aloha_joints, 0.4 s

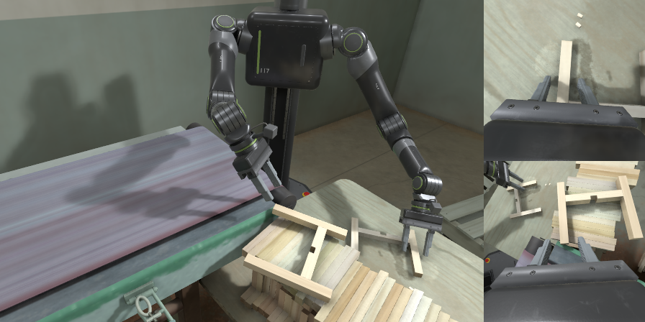R joints 61 -2 53 -143 92 -52, 698 19 298, 13 56 -82, 97 -26 -2, 52. L joints 11 34 67 48 -49 156, 562 479 23, 56 -7 -83, -13 -99 0, 52. Torso joints 602. Camera 1355 38 797, -83 -12 -54, -16 99 2
[0.192, 0.601, 1.161, 0.835, -0.855, 2.726, 0.48, 1.071, -0.027, 0.924, -2.499, 1.605, -0.906, 0.47, 0.602]

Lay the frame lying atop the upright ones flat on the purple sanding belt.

[0.109, 0.724, 1.436, 0.849, -0.989, 2.912, 0.48, 1.070, -0.027, 0.924, -2.499, 1.605, -0.906, 0.48, 0.602]
